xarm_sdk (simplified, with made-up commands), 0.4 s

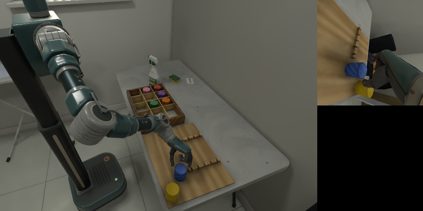R 368 -556 109, -27 -39 -88, 80 -60 2, 39, tips 15 10 125, 15 84 126, 6 44 74, -10 40 66, -21 39 59. Base. Camera 47 -879 815, 41 66 -63, 85 -53 0
arm.set_servo_cartesian([367.9, -556.1, 109.5, 178.9, 28.4, 52.8])
arm.set_gripper_position(344)
arm.move_thumb(14.8, 9.9, 124.5)
arm.move_index(14.6, 83.8, 125.6)
arm.move_middle(6.3, 43.8, 73.9)
arm.move_ring(-9.7, 40.5, 66.1)
arm.move_little(-21.2, 39.3, 59.4)
base.move(0.0, 0.0, 0.0)

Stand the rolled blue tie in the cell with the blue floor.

arm.set_servo_cartesian([367.7, -557.4, 101.7, 179.0, 28.2, 53.3])
arm.set_gripper_position(409)
arm.move_thumb(14.8, 4.9, 124.5)
arm.move_index(14.6, 88.8, 125.6)
arm.move_middle(6.3, 43.8, 74.0)
arm.move_ring(-9.7, 40.4, 66.2)
arm.move_little(-21.0, 39.3, 59.5)
base.move(0.0, 0.1, 0.0)
